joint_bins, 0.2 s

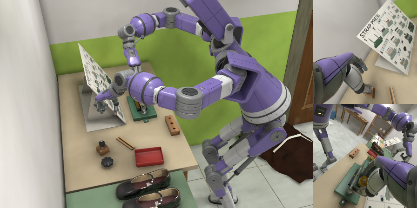R joints 125 44 -91 89 126 -75 -66, 501 -109 159, 0 0 -100, -29 96 0, 39, tips 15 20 124, 24 74 125, 6 74 125, -10 40 66. L joints 138 56 -104 98 84 -55 26, 600 219 183, 0 0 -100, -94 34 0, 43, tips 15 -18 124, 23 -76 125, 6 -76 125, -10 -40 66. Torso joints 365. Base. Camera 335 1490 1155, 4 -80 -59, -100 -2 -3

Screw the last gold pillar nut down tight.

125 101 130 92 135 77 58 79 128 131 128 128 125 128 128 125 128 128 128 128 127 128 128 128 127 129 128 115 128 128 128 128 128 128 128 128 128 128 128 128 129 128 128 128
